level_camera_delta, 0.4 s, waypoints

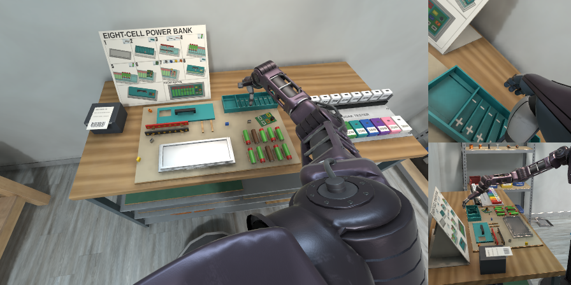R 142 543 605, 0 100 0, -13 0 99, 81, tips 12 -22 96, 18 101 96, 3 102 98, -11 103 95, -24 98 78. Base. Camera 613, 0 84 55, 100 0 0

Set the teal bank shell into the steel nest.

R517500504500501500500t500500500i500500500m500500500r500500500l500500499 B500500500
